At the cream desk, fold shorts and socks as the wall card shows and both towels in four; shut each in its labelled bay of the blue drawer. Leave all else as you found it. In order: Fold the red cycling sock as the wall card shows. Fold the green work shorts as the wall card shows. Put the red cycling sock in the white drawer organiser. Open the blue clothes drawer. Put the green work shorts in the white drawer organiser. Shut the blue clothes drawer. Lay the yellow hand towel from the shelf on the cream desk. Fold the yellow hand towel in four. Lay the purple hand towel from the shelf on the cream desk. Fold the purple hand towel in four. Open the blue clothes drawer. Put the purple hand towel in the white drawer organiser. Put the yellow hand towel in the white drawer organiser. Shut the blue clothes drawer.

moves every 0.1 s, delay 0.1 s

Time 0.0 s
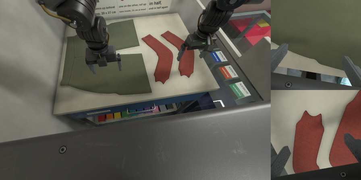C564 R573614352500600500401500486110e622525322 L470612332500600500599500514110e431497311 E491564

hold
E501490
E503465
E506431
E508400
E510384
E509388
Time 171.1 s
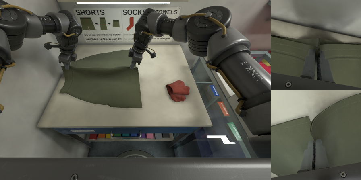C555 R497627383469595501498500400002e553544330 L398626384457590501502500600006e414537330 E500554

R495515505 L499514504
R496516504 L498514502
R497514504 L498513502
R497513503 L498513502
R498511503 L498511501
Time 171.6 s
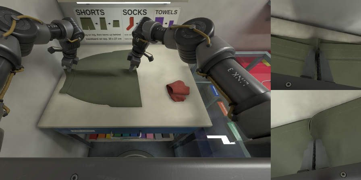C555 R495634385469595501498500400002e547550329 L397633385457590501502500600006e416543331 E500554

R498510502 L498510500
R498510502 L498510500
R499510502 L497510500
R498508502 L498508500
R499505501
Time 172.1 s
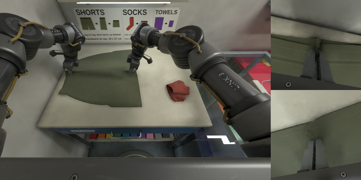C555 R494638386469595501498500400002e543555328 L396637385457590501502500600006e416547331 E500554

hold
L499501500
hold
hold
hold
L500500500
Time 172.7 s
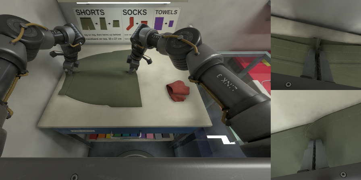C555 R494639386469595501498500400002e542555328 L396637385457590501502500600006e416547331 E500554

R500500500500500500540
R500499502500500500540
R500497503500500500540
R500496504500500500530
R500496504
R500494504
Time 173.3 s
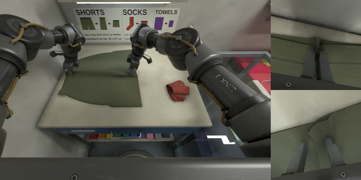C555 R494637387469595501498500400046e540555328 L396637385457590501502500600006e416547331 E500554

R500492505
R500490505
R500490504501499499500
R500492503503493498500
R500493501506487496500
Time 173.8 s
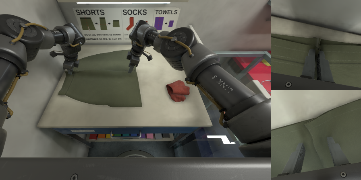C555 R494633389470595501501502400046e537553327 L396637385457590501502500600006e416547331 E500554

R500495500508483495500
R500494500509482495500
R500495499508482495500
R500494499508482495500
R500495498508482495500
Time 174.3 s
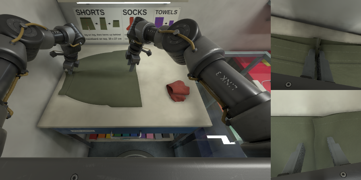C555 R494631389477597507531514406046e539547327 L396637385457590501502500600006e416547331 E500554

R500495499509482495500
R500496498508483495500e505491502
R500495498508483496500e507492501
R500496498508482496500e509493502
R500496498508482495500e506493501
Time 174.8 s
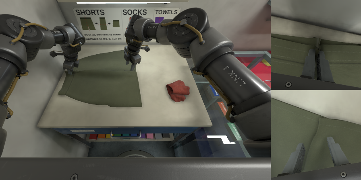C555 R494628388482597515559523423046e542541328 L396637385457590501502500600006e416547331 E500554

R500499497506483494500e498497499
R500501497505483493500
R499504497504482492500e490501497
R499505498504482492500e489505497
R499506498503482492500e488508497
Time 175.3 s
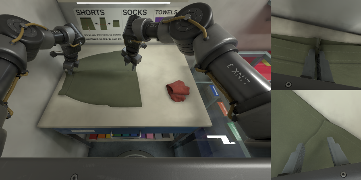C555 R494629387489598519582520447046e540541327 L396637385457590501502500600006e416547331 E500555

R500505499503482492500e491506498
R500505498503482491500e490506498
R500504498504482491500e491505497
R500504499504483492500e494503498
R500506498504483492500e496505499
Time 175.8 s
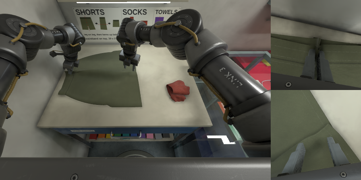C555 R494631386497597522597509476046e536543326 L396637385457590501502500600006e416547331 E500554

R500505498503482492500e496505500
R499504498503483493500e496504498
R499503499502489495500e496502499
hold
hold
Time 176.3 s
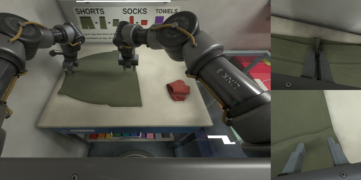C555 R494633386501597526600500498046e534545326 L396637385457590501502500600006e417547331 E500554

hold
hold
hold
R500504501
R501508503
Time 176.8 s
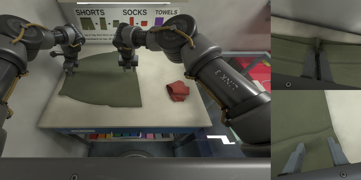C555 R494634386501597526600500498046e534546326 L396638385457590501502500600006e417547331 E500554

R500511503e499514500
R500510503e498515500
R500507502e499509501
Re499502500 Le501496501
R500501499500500500500
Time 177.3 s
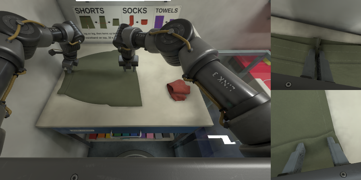C555 R494635387501597526600500498046e533548325 L396635385457590501502500600006e416545331 E500555

hold
hold
hold
hold
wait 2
R500501500
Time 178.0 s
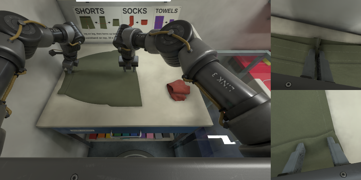C555 R494636387501597526600500498046e533549325 L396635385457590501502500600006e416545331 E500554

R500502501
R500503501
R500503501
R500503500
R500502501
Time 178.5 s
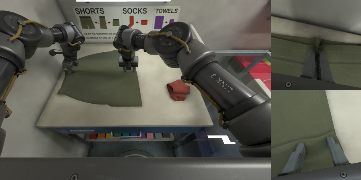C555 R494637387501597526600500498046e532550325 L396635385457590501502500600006e417545331 E500554

R500502501
R500503501
R500503501
R500503501
hold
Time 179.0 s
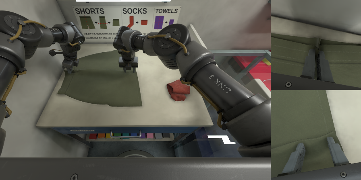C555 R494638388501597526600500498046e531551325 L396635385457590501502500600006e416545331 E500554

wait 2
R500503500500500500490
R500503500500500500490
R500503500500500500490
R501503500500500500490
R501503500500500500490
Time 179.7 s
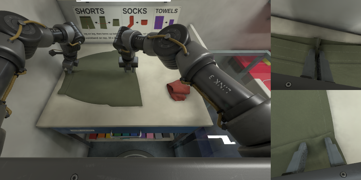C555 R494638388500597526600500498027e532551325 L396635385457590501502500600006e417545331 E500554

R501503501500500500490
R501503501500500500490
R501503500500500500490
R501504500500500500490
R502504500500501500491
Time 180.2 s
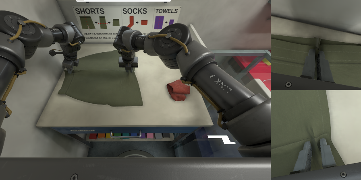C554 R494637388500596526600501498014e532551325 L396635385457590501502500600006e417545331 E500554

R502504500499501499493
R502504500499500499494
R502504500500500499495
R502504500500500499495
R502504500500500499495
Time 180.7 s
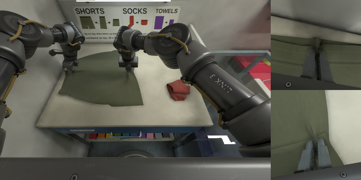C554 R494637388500596526600501497009e532551325 L396635385457590501502500600006e417545331 E500554

R502504500 L499501501500500500500
hold
hold
R502503500 L499501500
hold
hold
R502504500
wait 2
R502503500
hold
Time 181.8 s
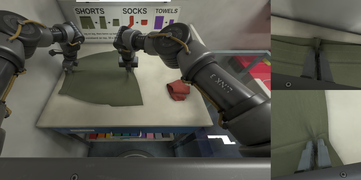C554 R494637388500596526600501498009e532550326 L396635385458591501502500600006e416545331 E500554

hold
R502504500
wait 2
R503496499 L501495500
R505489497 L503488499
R506483496 L504483498
R506481495 L505481497
R506480495 L505481497
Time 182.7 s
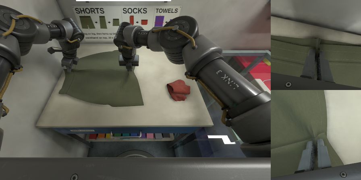C555 R495631386500596526600500498008e536545326 L398629384458591501502500600006e415540330 E500554

R505481495 L505482498
R505480496 L504482498
R504481495 L504482498
R505480495 L505482498
R504482495 L505483497
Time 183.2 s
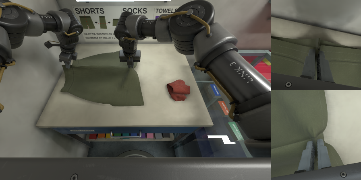C555 R497622384501596526600500497008e541537327 L400621384458591501502500600006e415533329 E500554

R503488497 L503489499
L501496499
hold
hold
R500499500
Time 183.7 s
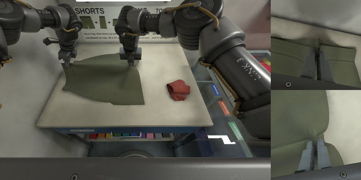C555 R498620383501597526600500497008e542535327 L401618383458591501502500600006e415531329 E500554

hold
hold
hold
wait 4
R505489495499500500500 L504489496
R509479490498500500500 L509480492
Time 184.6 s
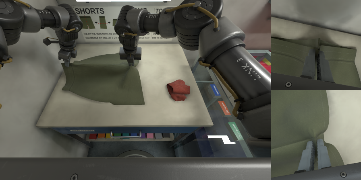C555 R498619382501597526600500498008e543534327 L401617383458591501502500600006e415530328 E500554

R512471487497500500500 L512472489
R512472486497500500500 L513473487
R511472487497500500500 L512473489e501476493
R511473488497500500500 L511475490e506474493
R511473487497500500500e512474494 L511475489e505474492
